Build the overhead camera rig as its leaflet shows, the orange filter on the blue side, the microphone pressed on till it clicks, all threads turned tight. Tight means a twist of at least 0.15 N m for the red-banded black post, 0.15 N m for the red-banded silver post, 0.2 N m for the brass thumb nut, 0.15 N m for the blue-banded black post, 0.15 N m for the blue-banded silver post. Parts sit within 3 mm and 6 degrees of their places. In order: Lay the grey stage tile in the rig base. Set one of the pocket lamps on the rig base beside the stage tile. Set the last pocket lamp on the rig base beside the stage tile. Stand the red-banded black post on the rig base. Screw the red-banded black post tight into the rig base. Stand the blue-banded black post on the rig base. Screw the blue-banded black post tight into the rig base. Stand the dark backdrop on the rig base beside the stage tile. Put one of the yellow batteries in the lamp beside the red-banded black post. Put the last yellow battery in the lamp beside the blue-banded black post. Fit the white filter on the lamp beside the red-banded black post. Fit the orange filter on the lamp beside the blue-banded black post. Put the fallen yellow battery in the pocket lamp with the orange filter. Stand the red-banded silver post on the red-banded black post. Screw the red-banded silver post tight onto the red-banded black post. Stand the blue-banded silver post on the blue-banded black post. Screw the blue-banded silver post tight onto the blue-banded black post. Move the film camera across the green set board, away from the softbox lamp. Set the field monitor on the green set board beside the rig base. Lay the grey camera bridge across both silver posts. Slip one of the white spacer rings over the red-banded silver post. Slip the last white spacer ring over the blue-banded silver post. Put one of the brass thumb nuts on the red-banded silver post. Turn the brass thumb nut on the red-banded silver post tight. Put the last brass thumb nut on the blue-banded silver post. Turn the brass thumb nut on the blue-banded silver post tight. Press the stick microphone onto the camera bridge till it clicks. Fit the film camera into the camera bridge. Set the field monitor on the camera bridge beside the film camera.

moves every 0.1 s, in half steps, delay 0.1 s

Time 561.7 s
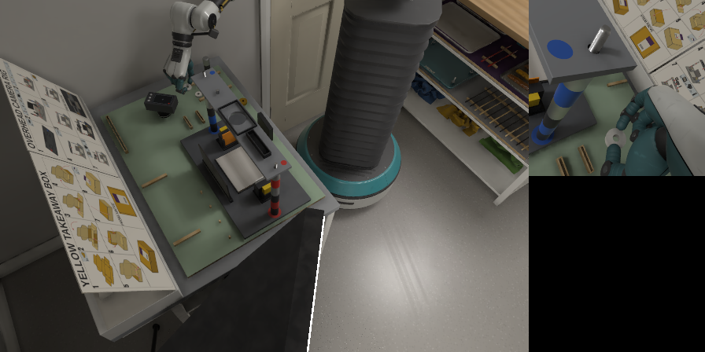C558 R430739477504600498465500406010t518529607i518564608m506545565r490542557l478541552e485692564

R508390466506512505500
R530398460506512505500
R550412453506514505500
R572442446503516502500
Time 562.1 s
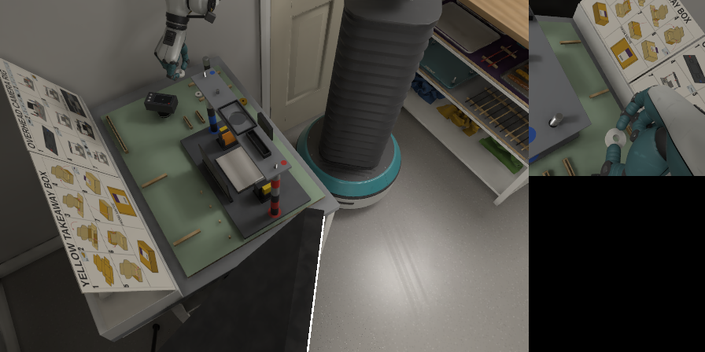C558 R430717470502600502457502410010t518529607i518564608m506545565r490542557l478541552e485691553

R583468445499516502500
R576490454496514502500
R561498465494512501500
R536500482
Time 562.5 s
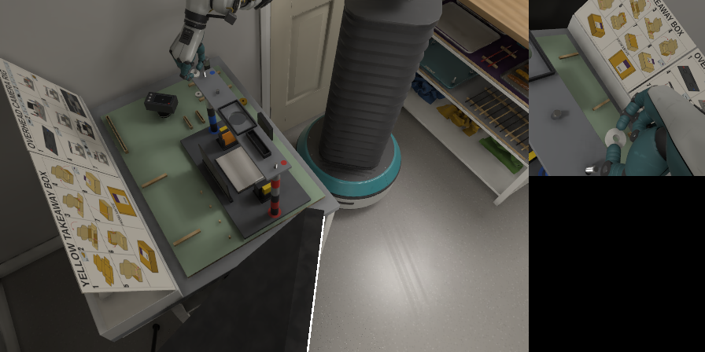C558 R445710459500600501448501415010t518529607i518564608m506545565r490542557l478541552e492698542

hold
hold
R502498501
hold
